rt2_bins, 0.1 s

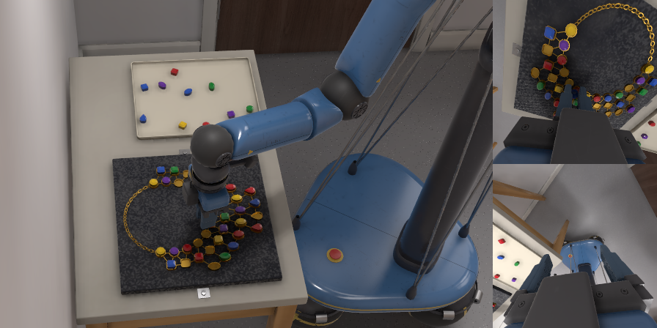R 532 12 141, 0 0 -100, 0 -100 0, 94. L 291 608 60, 0 -1 -100, 73 -68 1, 15. Base. Camera -69 1438 1387, 21 -58 -79, -90 -44 9

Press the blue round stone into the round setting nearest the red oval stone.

0 128 128 128 128 128 128 0 127 131 127 128 128 130 254 128 128 128
